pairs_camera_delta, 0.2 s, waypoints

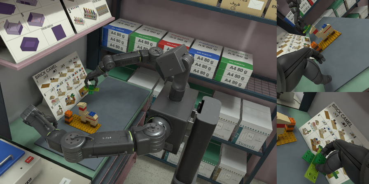R -298 -38 1536, -14 82 55, -99 -10 -10, 27, tips 13 20 104, 19 59 105, 5 59 106, -8 36 47, -18 35 43. L -453 202 1243, -15 82 55, -37 47 -80, 44, tips 12 -11 104, 20 -67 105, 5 -67 105, -8 -34 55, -18 -32 49. Base. Camera 1024, 14 -82 -56

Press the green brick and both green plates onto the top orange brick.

R: position x=-29 y=+11 z=-64 rotation rx=+3.0 ry=-16.7 rz=-11.1 grip=-14 thumb thumb_x=+2 thumb_y=+20 thumb_z=-6 index index_x=-1 index_y=-12 index_z=-3 middle middle_x=+0 middle_y=-8 middle_z=-3 ring ring_x=+0 ring_y=+0 ring_z=+0 little little_x=+1 little_y=-1 little_z=+1 | L: position x=+0 y=+0 z=+0 rotation rx=+0.3 ry=+0.2 rz=-0.2 grip=+1 thumb thumb_x=+0 thumb_y=+0 thumb_z=+0 index index_x=+0 index_y=+0 index_z=+0 middle middle_x=+0 middle_y=+0 middle_z=+0 ring ring_x=+0 ring_y=+0 ring_z=+0 little little_x=+1 little_y=+0 little_z=-1 | base forward=+0 left=+1 turn_left=+0.0
